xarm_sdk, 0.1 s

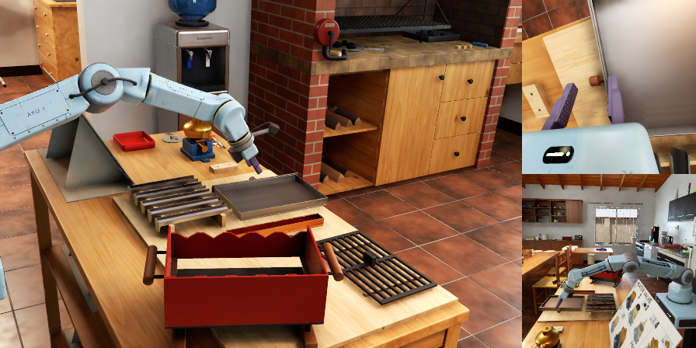R 852 72 72, 51 -3 -86, -6 -100 0, 48. Base. Camera 129 -1180 657, 47 80 -38, 87 -49 4
arm.set_servo_cartesian([852.1, 71.5, 71.9, 179.8, -30.6, -3.3])
arm.set_gripper_position(569)
base.move(0.0, 0.0, 0.0)

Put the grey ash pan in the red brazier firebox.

arm.set_servo_cartesian([851.7, 72.8, 50.4, 179.9, -30.3, -3.1])
base.move(0.0, -0.1, 0.0)
